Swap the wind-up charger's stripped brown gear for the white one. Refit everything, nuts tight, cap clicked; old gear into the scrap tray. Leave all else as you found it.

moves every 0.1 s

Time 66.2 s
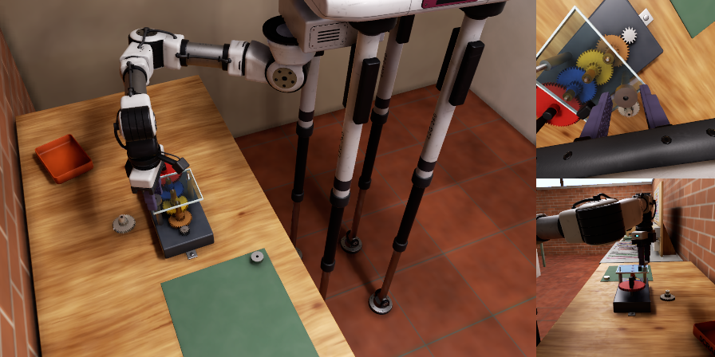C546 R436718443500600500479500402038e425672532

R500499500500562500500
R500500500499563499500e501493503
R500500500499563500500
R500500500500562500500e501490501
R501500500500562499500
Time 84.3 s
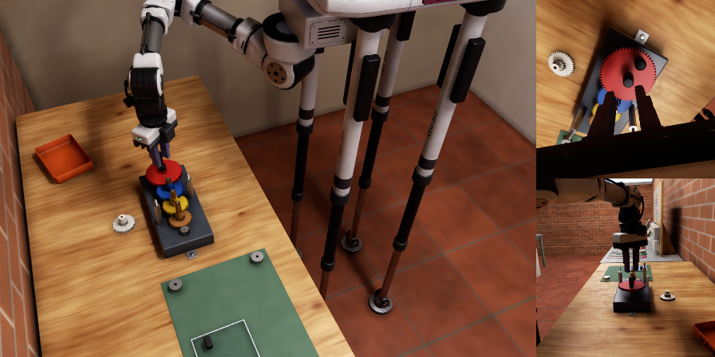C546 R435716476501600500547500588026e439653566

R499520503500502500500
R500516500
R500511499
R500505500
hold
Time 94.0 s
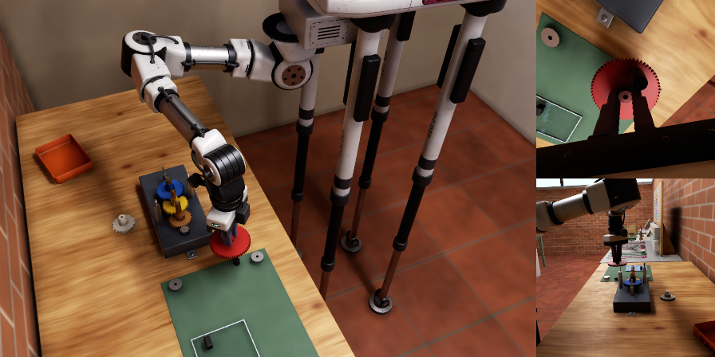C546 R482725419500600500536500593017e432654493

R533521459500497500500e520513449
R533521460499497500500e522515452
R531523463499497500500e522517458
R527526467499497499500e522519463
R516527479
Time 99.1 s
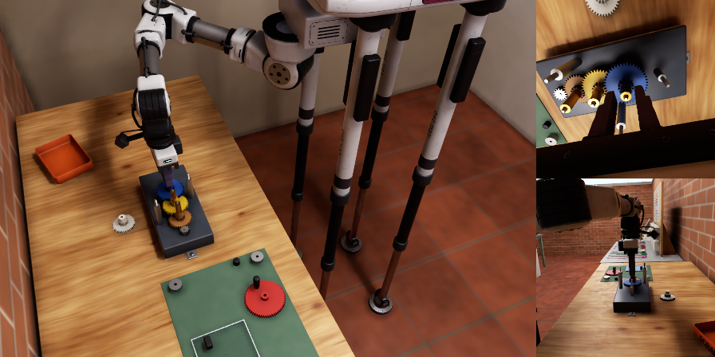C546 R440722464500600500462500592025e430663554

Re500501500
hold
R500499500500500500475
hold
hold
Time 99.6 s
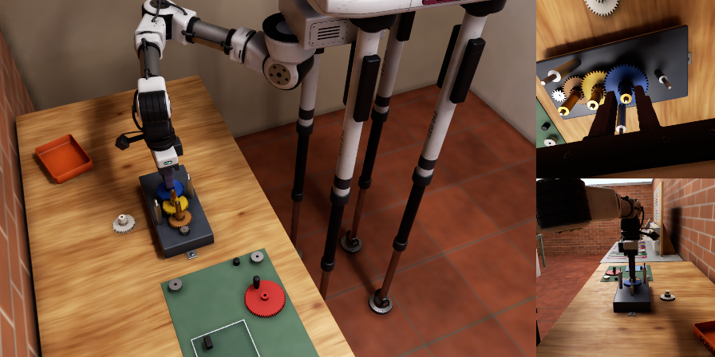C546 R440724464500600500462500592018e430663554

hold
hold
hold
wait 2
R500490500
R501481498
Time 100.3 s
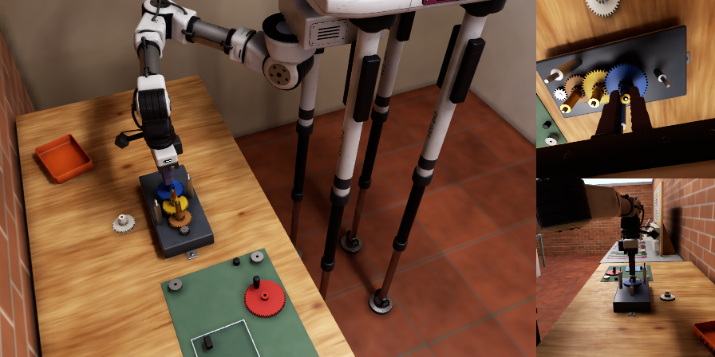C546 R440721464500600500462500592013e431663554

R508477489
R518480477
R527490465e490489460
R532499457e490491448
R534508454e491497443
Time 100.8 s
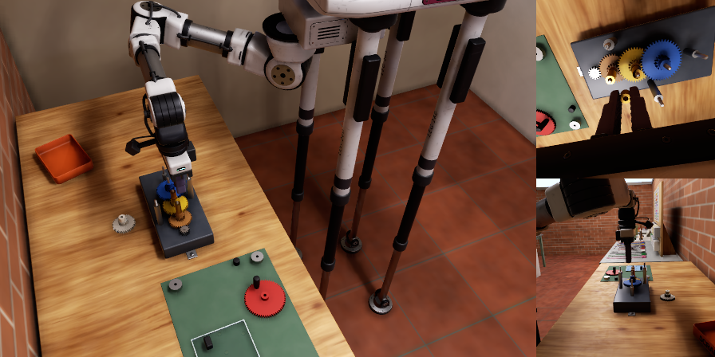C546 R450715451500600501462499592013e427657538

R534514454e494503442
R533523457e497508445
R531529459e500512447
R529532461e502516450
R528534462e505516452
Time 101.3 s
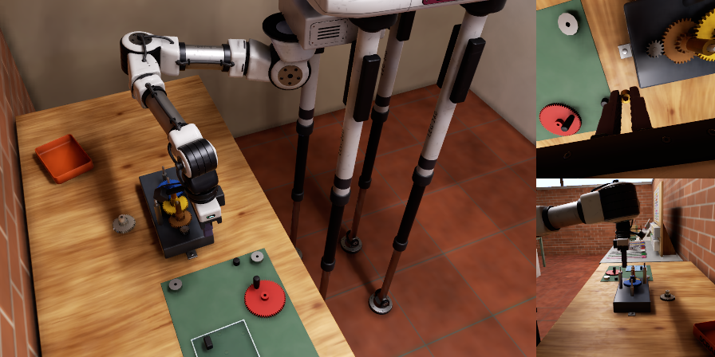C546 R466727429500600501462499592013e426661509

R525538467
R520539473499500500500
R512534484
R504527494
R500517499
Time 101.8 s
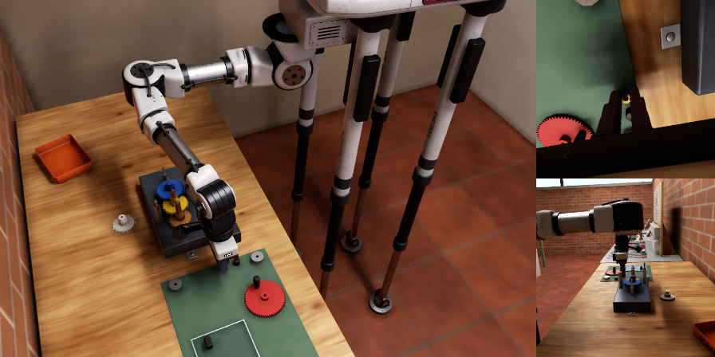C546 R475746417500600500462500592013e429671493

R500509500e500502500
R499504500
hold
hold
R500500500
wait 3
R500500500500500500512
hold
hold
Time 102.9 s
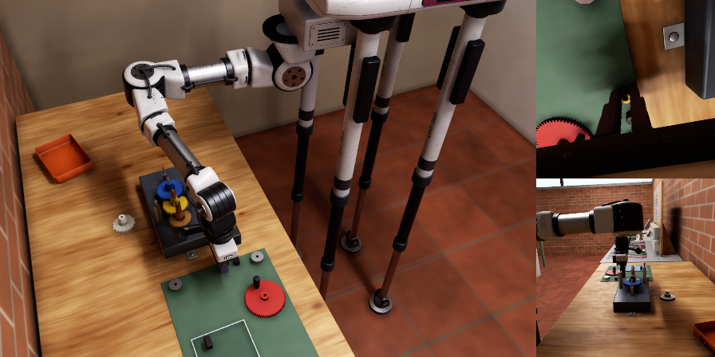C546 R475747417500600500462500592013e429672493

hold
hold
hold
hold
R500496500
R499490501
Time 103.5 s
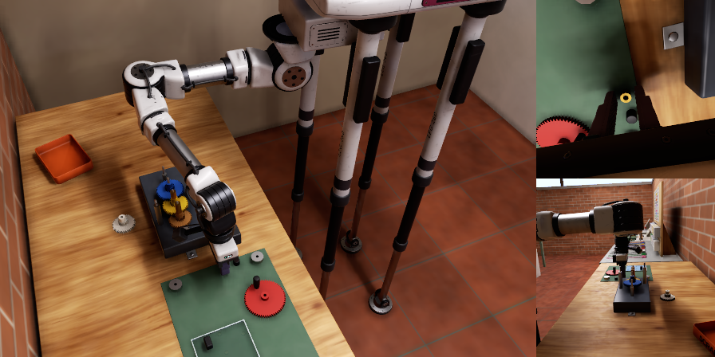C546 R475746417500600500462500592025e429672493

R496477505500500500503
R492464511
R485460520e494477529
R479463529e494478537
R474467534e494481545
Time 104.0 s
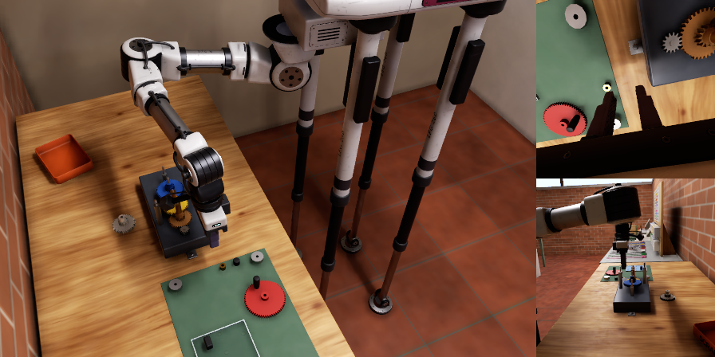C546 R468728427500600500462500592028e427663504

R473468535e496484547
R473471536e499486547
R472474538
R470480540
R469485542
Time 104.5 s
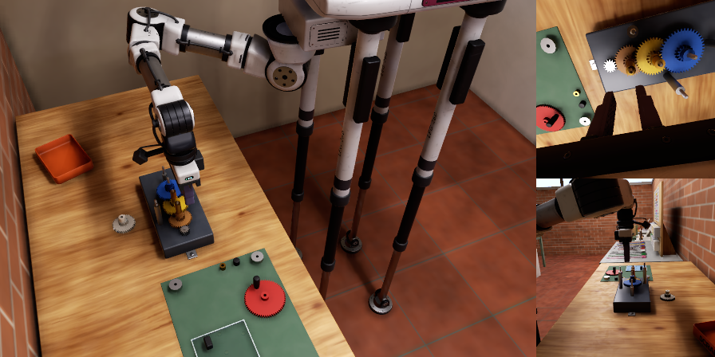C546 R453715447500600499462501592028e426657530

R468490543e509500552
R468495543e512500551
R474507535
R482521524
R491528512
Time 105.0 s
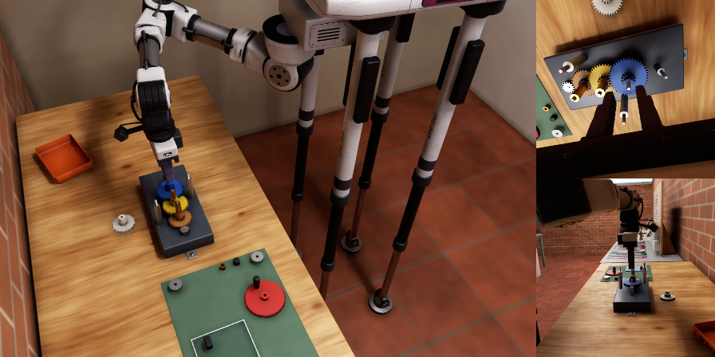C546 R440718464500600500462500592028e431660553

R497527504
R500521500
R500516499
R500509499
R500504500
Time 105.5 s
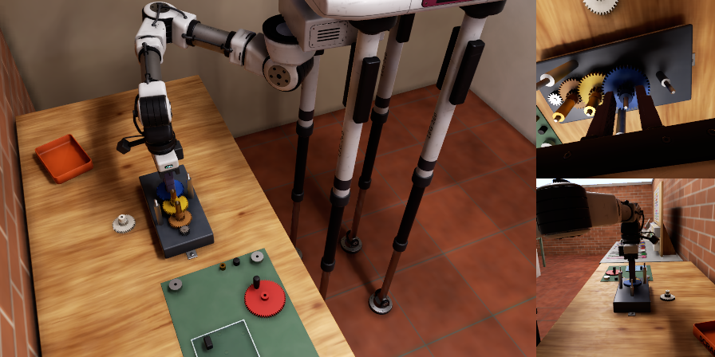C546 R440727465500600500462500592028e430666554

hold
R500500500500500500472
hold
hold
hold
hold
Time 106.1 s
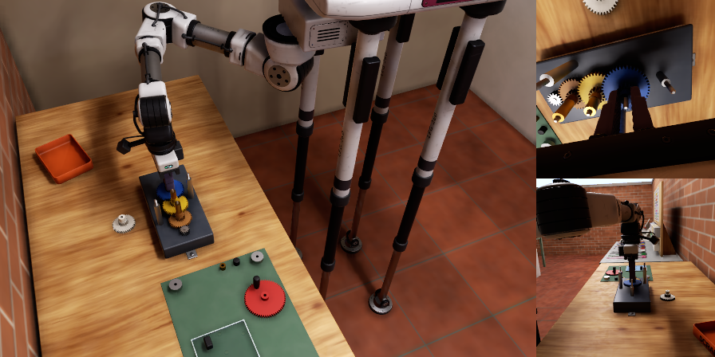C546 R440727465500600500462500592015e430666554

hold
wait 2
R500491500
R500483501
R500479501e503485501
R500479500e502487500
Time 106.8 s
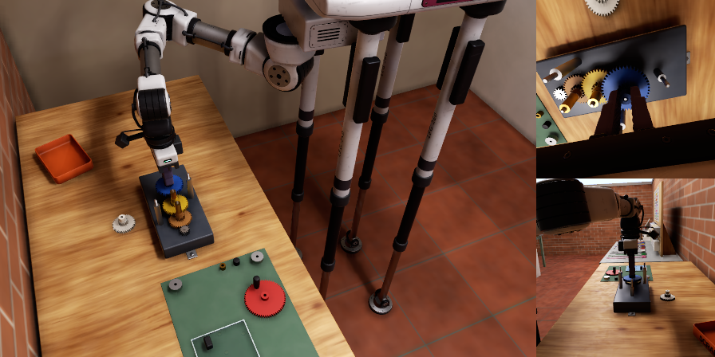C546 R440722465500600500462500592015e431663555

R500479500e502488499
R501479498
R503477490
R506476479
R510482464
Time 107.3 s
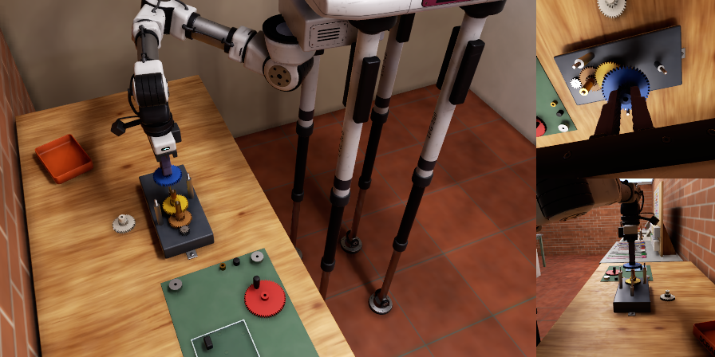C546 R441710461500600500462500592015e430657550

R513490453
R514499448e492492444
R514506448e495495445
R514513450
R514519451
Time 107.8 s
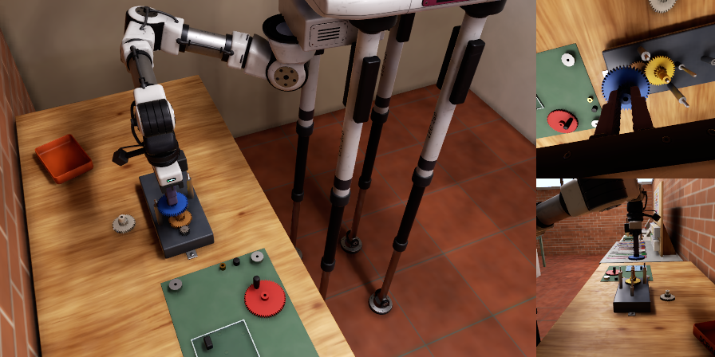C546 R448710435500600501462500592015e427654522

R513524452
R513526453e504512452
R513527454e507512453
R512527454e509515454
R513527454e511516456
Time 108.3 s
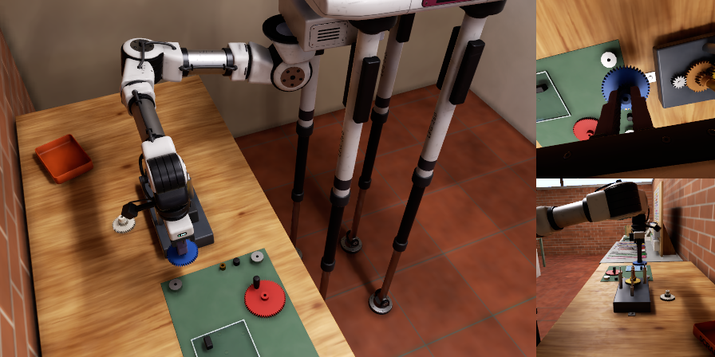C546 R455723410500600501462499592015e429661496

R512528455e514517456
R511530459e515518460
R509532465e514519467
R506530479e509516480
R502525491
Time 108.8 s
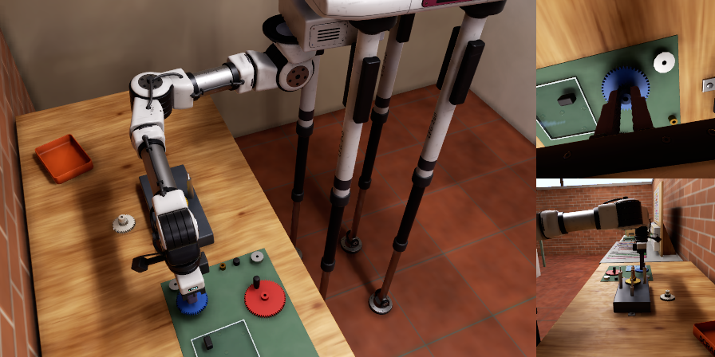C546 R460738391500600500462499592015e437670478

R499517499
R499509500
hold
hold
R500502500500500500512
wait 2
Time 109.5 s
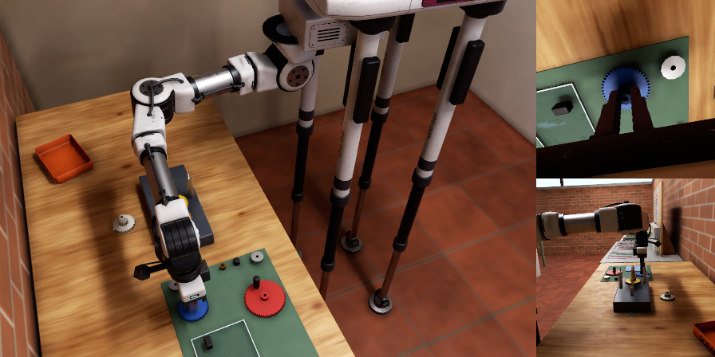C546 R460742391500600500462500592015e437672477

hold
hold
hold
R500498501
R500493501
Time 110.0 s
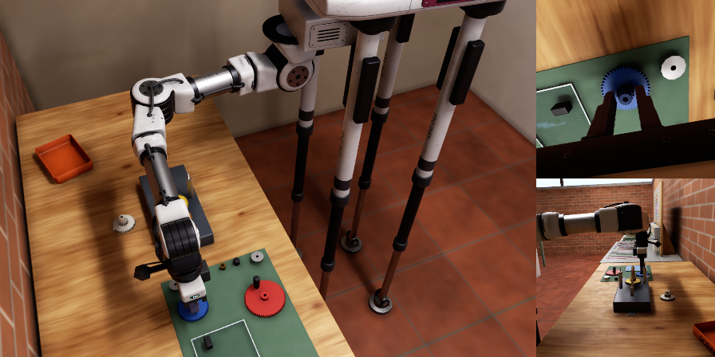C546 R460742391499600500462500592027e436672477

R499486502
R497476512500500499497
R493469525e489480524
R489470539500500500500
R488475547
